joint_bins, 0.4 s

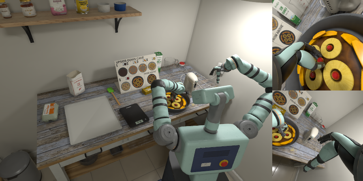R joints 137 81 -76 109 -118 113 -158, 470 -200 342, 0 0 -100, 100 0 0, 81, tips 13 -10 103, 18 89 104, 3 90 105. L joints 126 30 -116 83 106 -61 103, 603 3 30, -12 -1 -99, -99 -8 12, 15, tips 13 -25 105, 20 -52 105, 6 -53 106. Torso joints 166. Base. Camera -413 463 964, 78 -10 -62, -10 -99 4

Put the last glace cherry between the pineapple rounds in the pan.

128 128 128 128 128 128 128 255 128 128 128 128 128 128 128 128 128 128 128 128 128 128 128 128 56 128 131 129 128 126 128 128 125 129 128 128 128 128
